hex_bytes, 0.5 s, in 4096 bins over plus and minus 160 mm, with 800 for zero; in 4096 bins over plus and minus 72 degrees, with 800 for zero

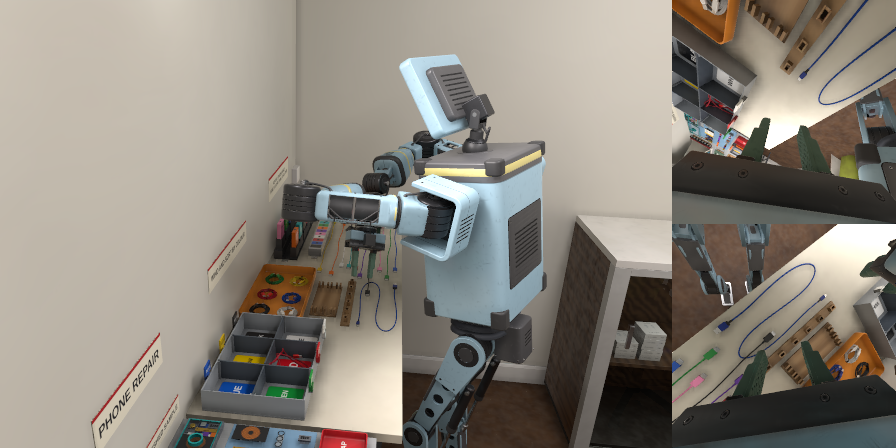R 137 702 1650, -5 93 -37, -50 -34 -79, 47. L 98 705 1457, -8 87 -50, 95 22 23, 39. Base. Camera 872, 1 35 93, 100 -3 0

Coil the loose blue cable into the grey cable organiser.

7A87B095D8007FEB1891C89A82B9517FD803910A63800800800
